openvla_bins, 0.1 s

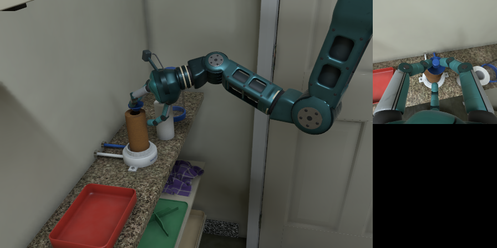R -135 -58 957, -71 36 60, 64 -1 77, 49, tips 0 -14 153, 17 10 154, -55 32 153. Base. Camera 608, -5 -86 -50

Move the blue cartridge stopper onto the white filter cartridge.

142 124 137 128 132 130 86 128 128 128 128 128 128 128 128 128 128 128 128
